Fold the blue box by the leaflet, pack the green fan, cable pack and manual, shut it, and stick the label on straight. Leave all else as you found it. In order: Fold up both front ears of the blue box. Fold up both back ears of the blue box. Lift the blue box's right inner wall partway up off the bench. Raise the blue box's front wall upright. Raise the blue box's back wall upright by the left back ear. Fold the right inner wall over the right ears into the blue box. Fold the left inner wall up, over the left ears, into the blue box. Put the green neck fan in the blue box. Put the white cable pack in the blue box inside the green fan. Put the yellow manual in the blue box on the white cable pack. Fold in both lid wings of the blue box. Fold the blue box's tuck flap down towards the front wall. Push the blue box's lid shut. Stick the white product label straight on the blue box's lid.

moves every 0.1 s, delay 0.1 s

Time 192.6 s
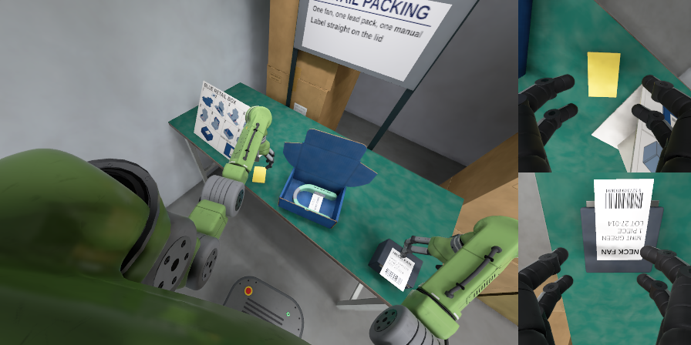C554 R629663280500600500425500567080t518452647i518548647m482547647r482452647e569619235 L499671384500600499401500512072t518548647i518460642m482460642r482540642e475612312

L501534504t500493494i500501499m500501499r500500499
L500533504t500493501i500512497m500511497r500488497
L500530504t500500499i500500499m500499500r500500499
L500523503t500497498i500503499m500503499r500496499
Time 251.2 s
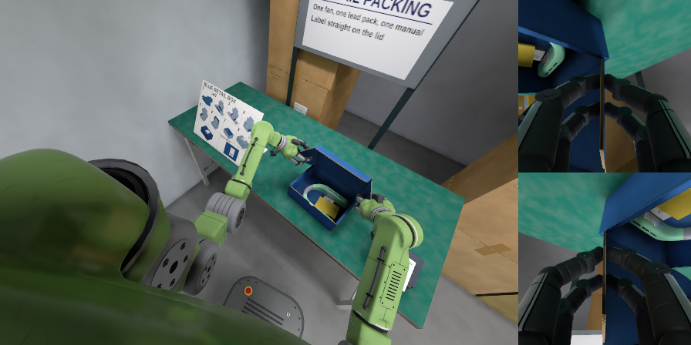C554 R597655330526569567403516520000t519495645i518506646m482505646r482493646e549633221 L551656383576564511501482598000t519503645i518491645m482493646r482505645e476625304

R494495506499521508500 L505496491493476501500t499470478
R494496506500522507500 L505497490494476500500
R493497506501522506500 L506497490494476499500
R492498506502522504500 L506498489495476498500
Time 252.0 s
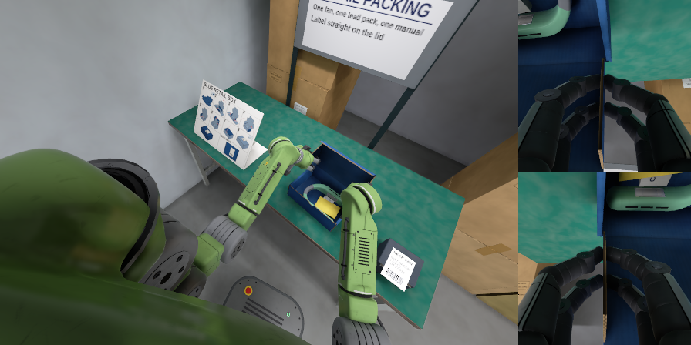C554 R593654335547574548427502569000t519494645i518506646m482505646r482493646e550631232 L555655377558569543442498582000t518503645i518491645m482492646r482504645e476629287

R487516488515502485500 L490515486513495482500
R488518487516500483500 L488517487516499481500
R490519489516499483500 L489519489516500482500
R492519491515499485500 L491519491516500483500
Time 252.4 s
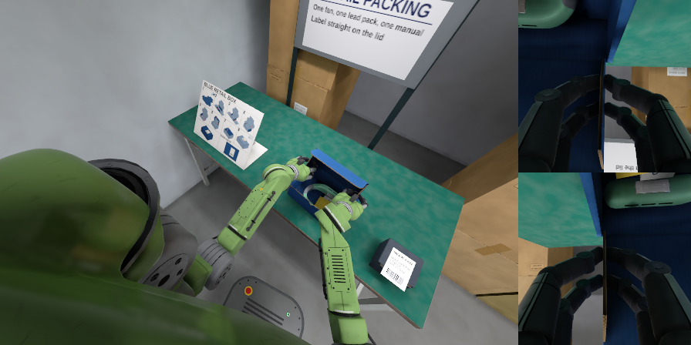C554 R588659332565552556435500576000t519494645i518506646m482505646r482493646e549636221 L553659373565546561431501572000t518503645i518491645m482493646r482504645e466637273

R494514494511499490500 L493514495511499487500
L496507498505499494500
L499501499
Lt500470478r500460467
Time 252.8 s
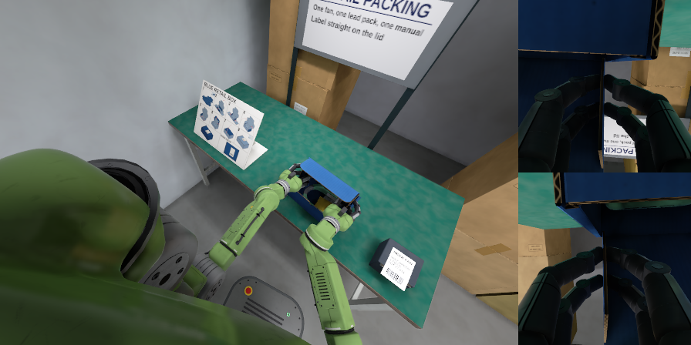C554 R586664330570533563434498575000t519494645i518506646m482505646r482493646e550638214 L550664370570525567431502572000t518503645i518491645m482492646r482504645e461641266

Rt500528481i500461470m500459467r500539470
Rt500513493i500480489m500479488r500520489
Rt500499500i500499500m500499500r500500501
Rt500499500i500501500m500501500r500499500
Rt500499500i500502500m500501500r500499500
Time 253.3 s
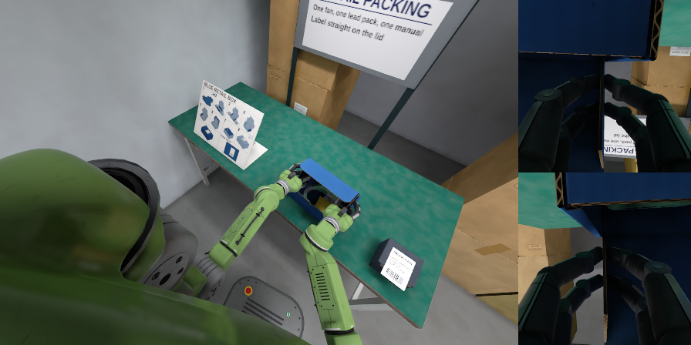C554 R586664330570533563434498575000t519493646i518507646m482506647r482492646e550638214 L550664371570525567431501572000t519503645i518491645m482493646r482504645e462641266

Rt500499499i500502499m500501499r500499499
R500500500500500499500t500498499i500504499m500503499r500497499
Rt500490499i500510500m500512499r500490499
Rt500482500i500515501m500517500r500482500
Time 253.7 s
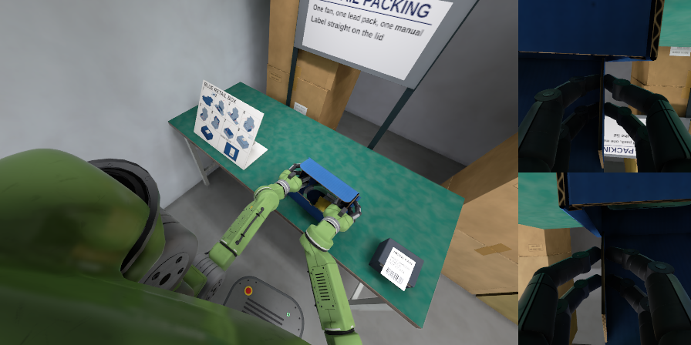C554 R586664330571533563434499575003t519490646i518509645m482508646r482490646e550638214 L550664371570525567431501572000t519503645i518491645m482493646r482504645e462641266

Rt500476499i500518501m500520500r500481500
Rt500480501i500519501m500519501r500481501
Rt500484500i500520500m500519500r500482500
Rt500486501i500520500m500519500r500482500
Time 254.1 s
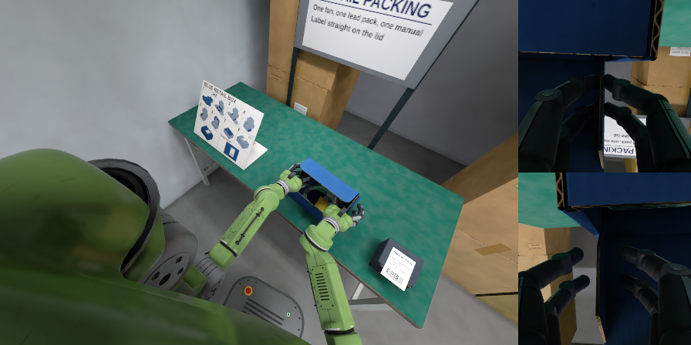C554 R586664330571532563434499575045t518467645i518527647m482528646r482471646e550639214 L550664371570525567431501572000t519503645i518491645m482493646r482504645e462641266

Rt500484501i500520500m500519500r500481500
Rt500483500i500520500m500519500r500481500
Rt500482500i500519500m500519500r500481500
Rt500483500i500519500m500519500r500481500
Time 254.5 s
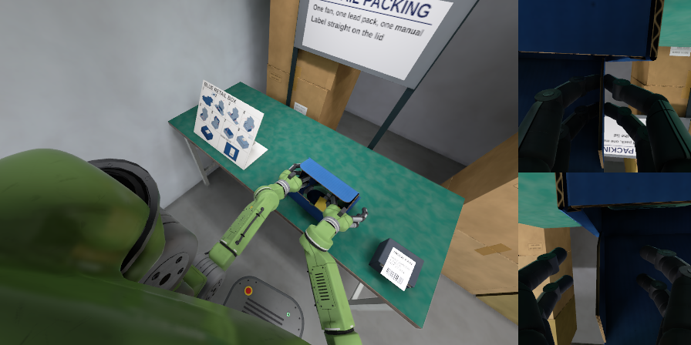C554 R586664330571532563434499575087t519448647i518550647m482550647r482449647e550639214 L550664371570525567431501572000t519503645i518491645m482493646r482504645e461641266

Rt500483500i500518500m500518500r500482500
Rt500490500
Rt500495500
Ri500501500
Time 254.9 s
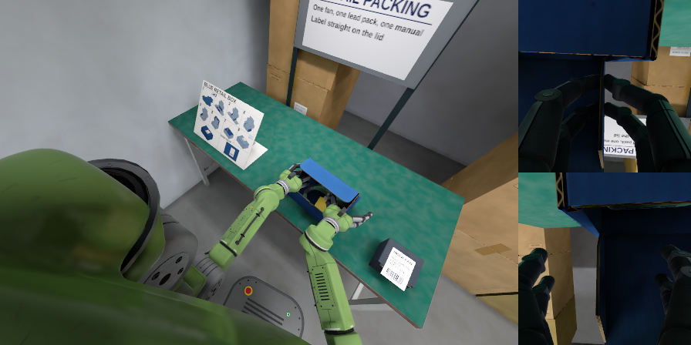C554 R586664330571532563434499575126t519429647i518571647m482571647r482429647e550639214 L550664371570525567431501572000t519503645i518491645m482493646r482504645e461641266

hold
hold
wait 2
R499499499
R498498497 Lt500470479i500542466m500544464r500460468
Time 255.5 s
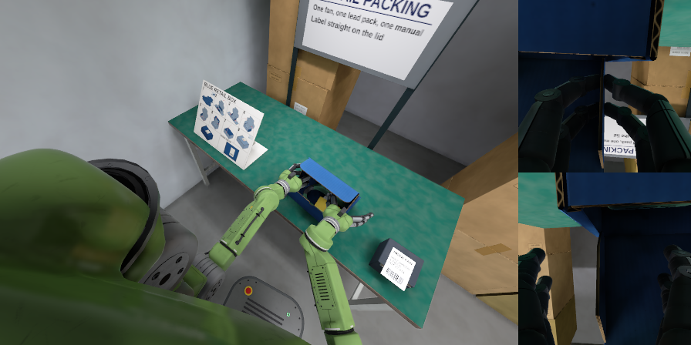C554 R586664330571532563434499575126t519426647i518574647m482574647r482426647e550639214 L550664371570525567431501572000t519503645i518491645m482493646r482504645e462641266

R496498496
R495497495
R493496493
R490495491
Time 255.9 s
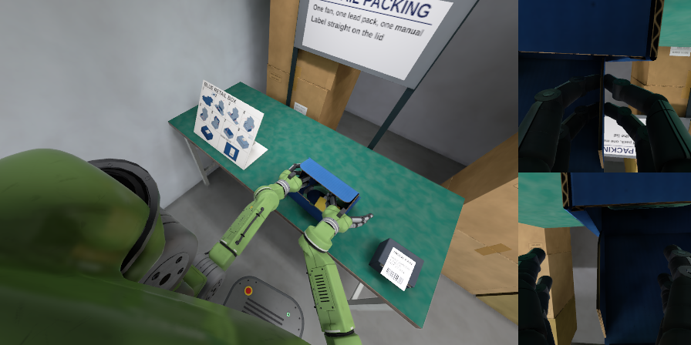C554 R585663329571532563434499575126t519426647i518574647m482574647r482426647e550638213 L550664371570525567431501572000t519503645i518491645m482493646r482504645e462641266

R486493488
R484492485
R482491484500500501500
R481491484499500502500
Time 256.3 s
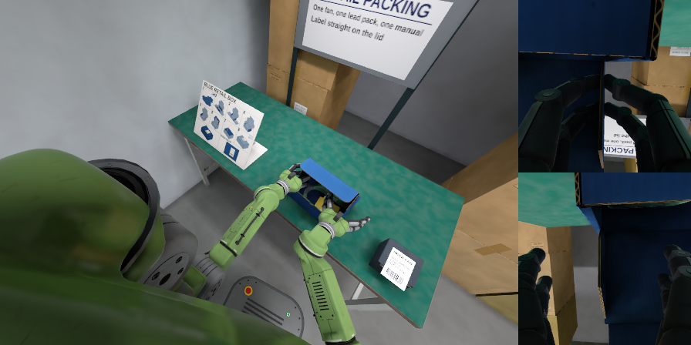C554 R580661325571532563434499575126t519426647i518574647m482574647r482426647e551638210 L550664371570525567431501572000t519503645i518491645m482493646r482504645e462641266

R480489486497500503500
R479488488496500504500
R478488489495500505500
R478488490494500505500
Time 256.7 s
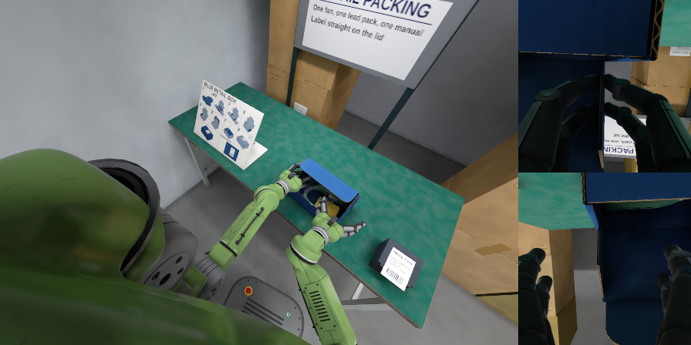C554 R571657319569537562433499575126t519426647i518574647m482574647r482426647e554636207 L550664371570525567431501572000t519503645i518491645m482493646r482504645e461641266

R478488490493500506500
R478487490493501506500
R479486491494501506500
R481486493494500507500
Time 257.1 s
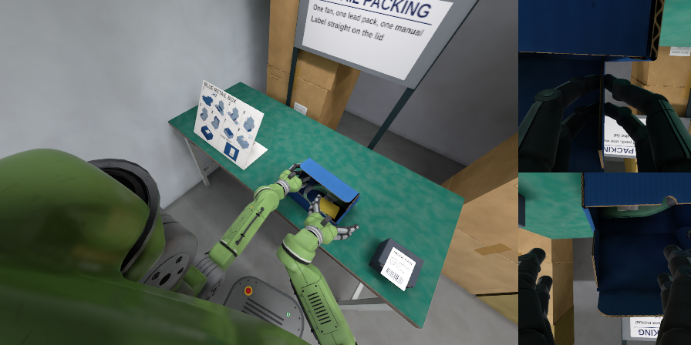C554 R562652315566548558434500575126t519426647i518574647m482574647r482426647e554634210 L550664371570525567431501572000t519503645i518491645m482493646r482504645e462641266

R485485496493500507500
R490484498493500507500
R494483501494500507500
R497482502494500507500
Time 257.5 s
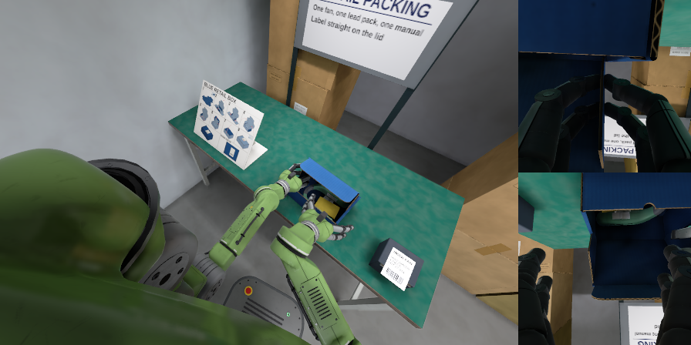C554 R556646313560559553434500575126t519426647i518574647m482574647r482426647e552633214 L550664371570525567431501572000t519503645i518491645m482493646r482504645e462641266

R498482503494500507500
R499482504493500507500
R499485504493500507500e491495520 Le500499500
R499487503494500508500
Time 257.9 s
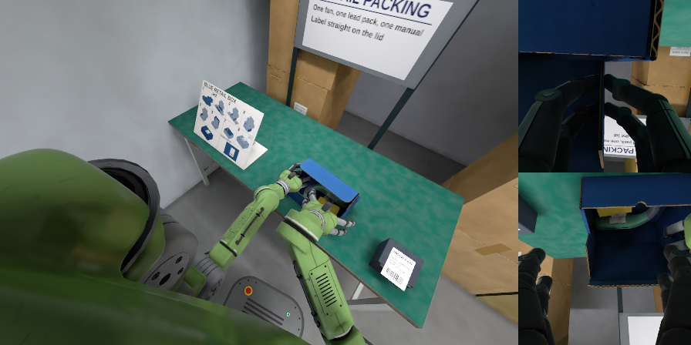C554 R555640314554570548433500575126t519426647i518574647m482574647r482426647e549630221 L550664371570525567431501572000t519503645i518491645m482493646r482504645e462641266

R500492503495500508500
R501496503496500508500
R502502502497500509500
R502505502497500509500
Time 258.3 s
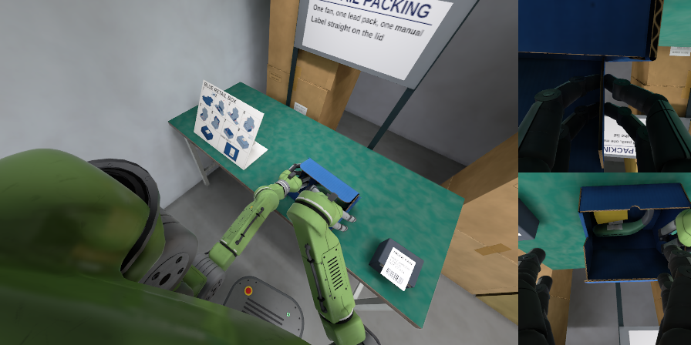C554 R554637315546578543433499574126t519426647i518574647m482574647r482426647e547628227 L550665371570525567431501572000t519503645i518491645m482493646r482504645e462641266

R502508502497500509500
R501508502498500508500
R501506501499500506500
hold
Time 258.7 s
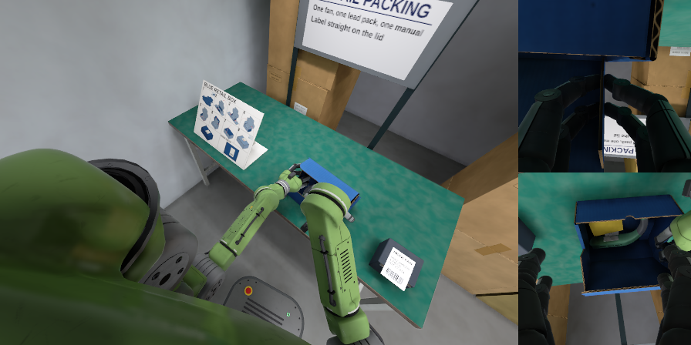C554 R555640316535585539434493575126t519426647i518574647m482574647r482426647e547626228 L550665371570525567431501572000t519503645i518491645m482493646r482504645e462641266

hold
hold
R504491502500499500500
R510484505499498501500
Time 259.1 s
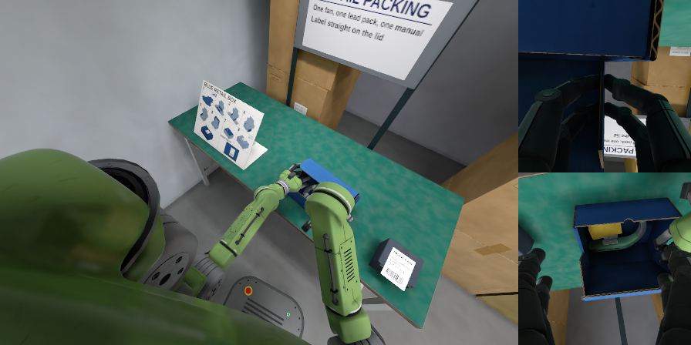C554 R555640317533586539434491575126t519426647i518574647m482574647r482426647e548626228 L550665371570525567431501572000t519503645i518491645m482493646r482504645e462641266

R515485510498499502500
R517493512498499503500
R513505510497499504500
R507515506496499504500
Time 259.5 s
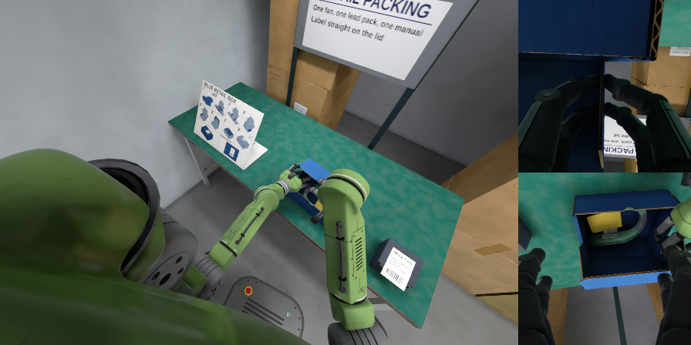C554 R561636320530588537433491574126t519426647i518574647m482574647r482426647e548624233 L550665371570525567431501572000t519503645i518491645m482493646r482504645e462641266

R502523502
R501526499
R502526500501500499500
R503523502
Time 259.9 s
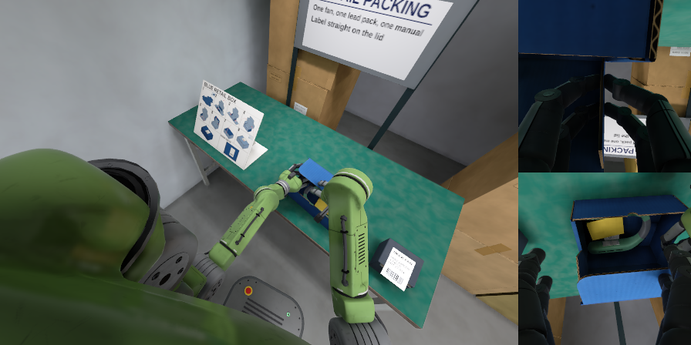C554 R562644322526590534433491573126t519426647i518574647m482574647r482426647e548626233 L550665370570525567431501572000t519503645i518491645m482493646r482504645e461641266

R502514502501500499500m500499500
R501506500
hold
Rm500498501
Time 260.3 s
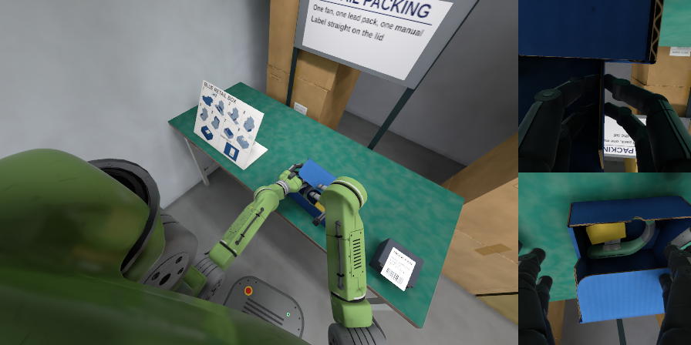C554 R563650323527589536432491573126t519426647i518574647m482575646r482426647e549628231 L550665370570525567431501572000t519503645i518491645m482493646r482504645e461641266

Lt500477486i500535477m500536475r500468479
Rm500497501 Lt500492496i500513494m500514494r500488495
Lt500501500i500500501m500500501r500500501
Lt500501500i500499500m500499500r500501500
Rm500496502 Lt500501499i500498499m500499499r500501499
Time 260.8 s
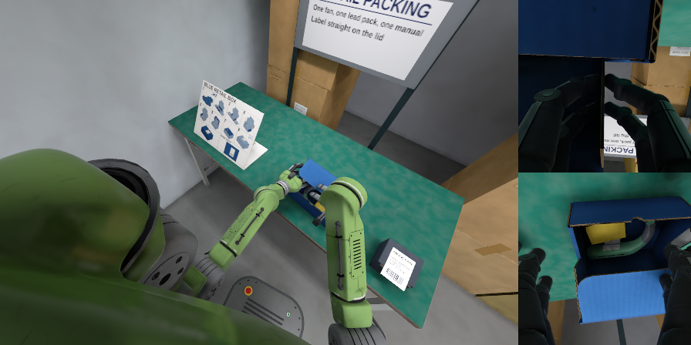C554 R564650323527589536432490573126t519426647i518574647m482575646r482426647e549628231 L550665370570524567431502572000t519506646i518490646m482491647r482506647e462641266

Lt500501499i500498499m500499499r500501499
Lt500506499i500494500m500495499r500505499
Lt500514500i500488501m500488500r500513500
Lt499521499i500483501m500484500r500521499
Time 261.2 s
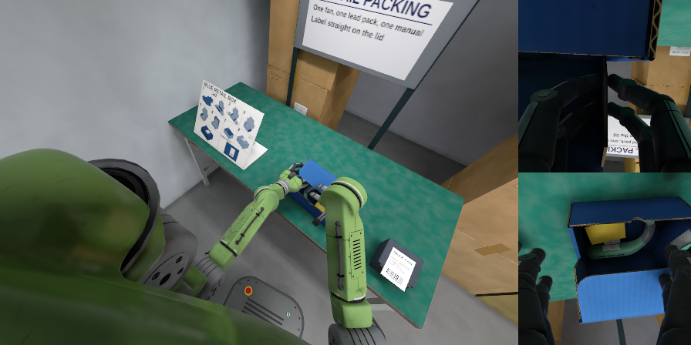C554 R563650323527589536432491573126t519426647i518574647m482575646r482426647e549628231 L550665371570524567431502572008t519511646i518487645m482488646r482510646e462641266

Lt499523500i500480501m500481501r500522501
Rm500496502 Lt500518501i500480501m500481501r500520501
Rm500495502 Lt500512501i500484500m500485500r500514501
Li500492500m500491500
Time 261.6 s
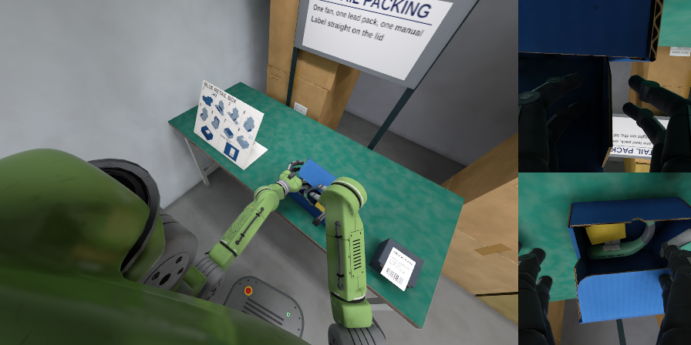C554 R563650323527589536432491573126t519426647i518574647m482575646r482426647e549628231 L550665371570525567431502572055t518536646i518465647m482467647r482533647e462641266

Lt500502500i500498500
Rm500495501 Li500501500
hold
L499499498
L497498496
L492498493
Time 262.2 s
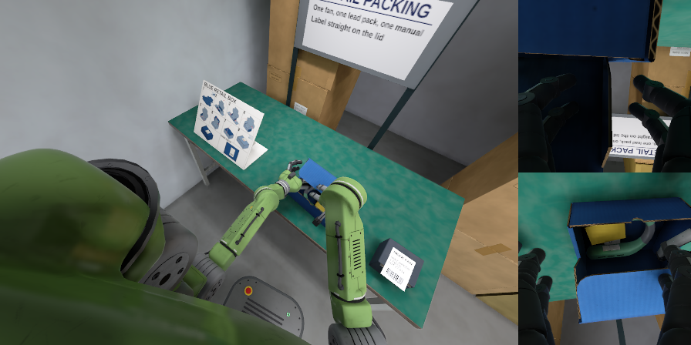C554 R563650323527589536432491573126t519426647i518574647m482574646r482426647e549628231 L550665370570525567431502572062t518539647i518461647m482461647r482539647e462641266

L482497485501499500500
Rm500495502 L471497477
L463496471502498500500
L461495473
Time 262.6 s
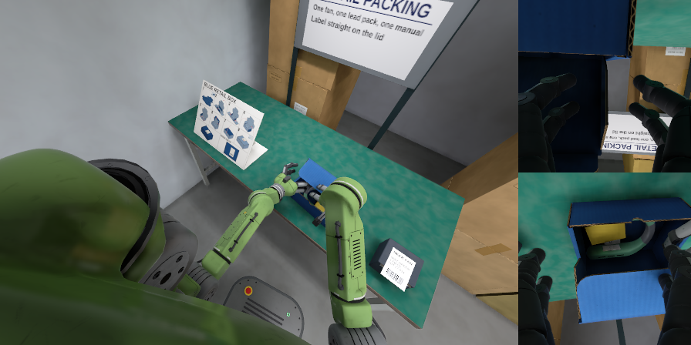C554 R563650323527589536432491573126t519426647i518574647m482574646r482426647e549628231 L545664366570524567430501572062t518539647i518461647m482461647r482539647e457641259

L462494491497498504500
L465492514491496509500
L468492532487495512500
L472494541485495514500
